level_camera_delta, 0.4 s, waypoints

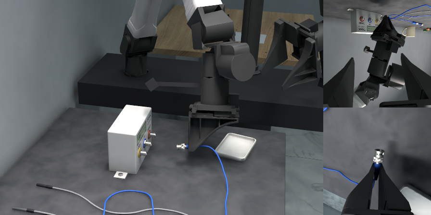R 69 513 877, -2 94 -34, 13 34 93, 8. L 257 405 994, -86 35 -38, 44 10 -89, 75. Camera 564, 1 44 90, 100 -1 0

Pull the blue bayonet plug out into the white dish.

R500500500500500500492 L500500500
